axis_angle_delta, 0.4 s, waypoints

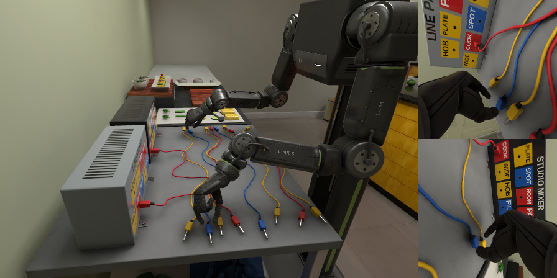R 502 -277 35, 21 -53 -82, 93 37 0, 11, tips 13 22 104, 13 56 105, 6 36 62, -8 34 55, -18 32 50. L 487 316 35, 0 58 -82, -100 -1 0, 11, tips 13 -23 105, 12 -56 105, 5 -36 62, -8 -34 55, -18 -33 50. Base. Camera 542 731 460, -11 -89 -44, -99 11 2

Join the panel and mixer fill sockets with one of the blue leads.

right position: 0.2 0.0 -2.2; rotation: -0.13 0.12 0.98 1.0; gripper: 1.1; thumb: 0.0 0.1 0.0; index: 0.0 0.0 0.0; middle: 0.0 0.0 0.0; ring: 0.0 0.1 -0.1; little: 0.0 0.0 0.0
left position: -0.1 0.1 -2.1; rotation: -0.16 -0.99 -0.06 0.3; gripper: 1.1; thumb: 0.0 0.0 0.0; index: 0.0 0.0 0.0; middle: 0.1 0.0 0.0; ring: 0.0 0.0 -0.1; little: 0.0 0.0 0.0
base: 0.1 0.0 0.0
